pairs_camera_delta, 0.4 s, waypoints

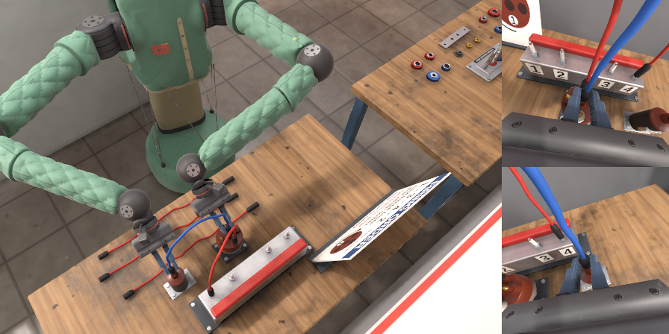R -229 286 1096, 43 88 22, -83 48 -29, 17. L -72 181 1160, 47 85 23, -79 52 -32, 17. Base. Camera 1242, 0 -52 -85

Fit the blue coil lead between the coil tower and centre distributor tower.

R: position x=+0 y=+7 z=+13 grip=-17 | L: position x=+0 y=+8 z=+12 grip=-17 | base forward=+0 left=+0 turn_left=+0.0
